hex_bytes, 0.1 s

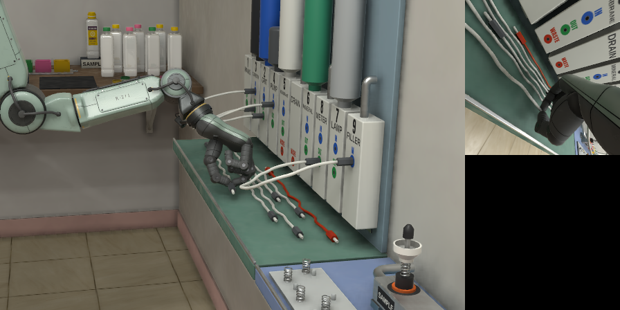R 9 529 1667, 5 88 -47, 100 0 9, 0, tips 22 45 130, 25 64 131, 8 52 82, -13 48 73. Camera 552, 0 26 96, 100 -2 0

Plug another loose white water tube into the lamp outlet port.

7FA8017F6800800800FF88008008008008008008008077EA8008097F3
